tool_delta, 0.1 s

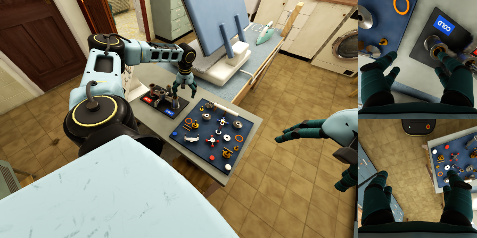R 301 301 120, 0 100 0, -59 0 81, 112, tips 19 -66 131, 19 66 131, -19 66 131, -19 -66 131. L 29 526 563, 1 100 0, -99 1 14, 78, tips 19 47 131, 19 -47 131, -19 -47 131, -19 47 131. Base. Head 54 53. Camera 634, 0 81 59, 100 0 0

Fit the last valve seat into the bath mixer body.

R500500500 L500503508500500500499t500499500i500500500m500500500r500500500 B500500500
